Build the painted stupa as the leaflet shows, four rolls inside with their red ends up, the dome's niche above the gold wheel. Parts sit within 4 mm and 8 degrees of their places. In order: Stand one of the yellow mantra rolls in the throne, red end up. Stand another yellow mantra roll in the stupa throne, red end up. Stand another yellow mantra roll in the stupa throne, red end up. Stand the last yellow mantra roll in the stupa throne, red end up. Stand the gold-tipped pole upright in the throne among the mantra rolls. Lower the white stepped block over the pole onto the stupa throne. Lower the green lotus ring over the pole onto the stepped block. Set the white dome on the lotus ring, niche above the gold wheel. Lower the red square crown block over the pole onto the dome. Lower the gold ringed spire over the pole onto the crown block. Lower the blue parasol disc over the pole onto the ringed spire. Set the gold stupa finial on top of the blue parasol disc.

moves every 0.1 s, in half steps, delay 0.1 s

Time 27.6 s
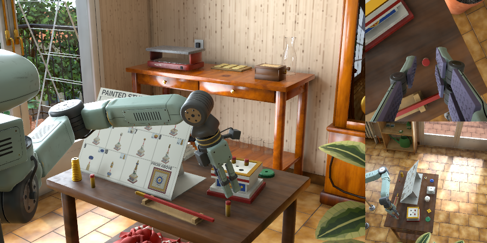C517 R527631521533593517545500411027e422588536

R498524502
R496548501
R496550501
R498536500
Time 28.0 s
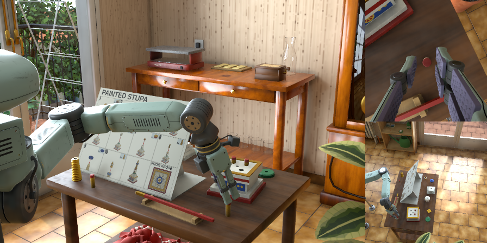C517 R527638521533593516545500411027e421591537

R498518500
hold
hold
hold
R500500500500500500473
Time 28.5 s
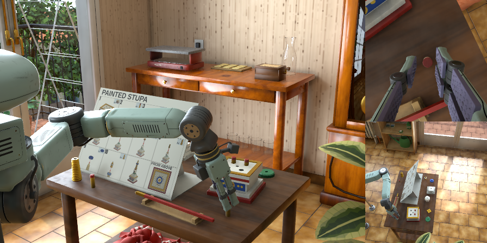C517 R527641521533593516545500411027e420593537

hold
hold
hold
hold
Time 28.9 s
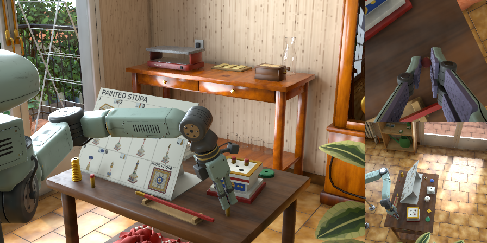C517 R527641521533593516545500411012e420593537

hold
R502482502
R503450504
R508424519
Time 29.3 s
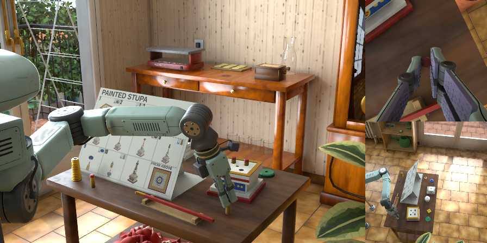C517 R527638521533593516545500411012e421593537

R516416545
R529426566500500502500
R537442584
R542458592
